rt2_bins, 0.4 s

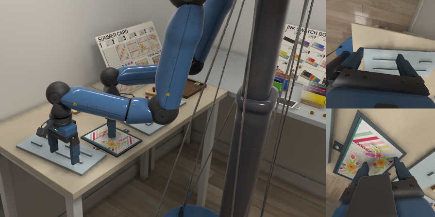R 406 64 23, 0 0 -100, 56 -83 0, 74. L 422 341 72, -1 0 -100, 97 -23 0, 94. Base. Camera -244 1160 810, 32 -82 -48, -92 -39 5

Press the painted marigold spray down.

0 143 111 131 128 128 128 53 128 128 128 128 128 128 1 128 128 128
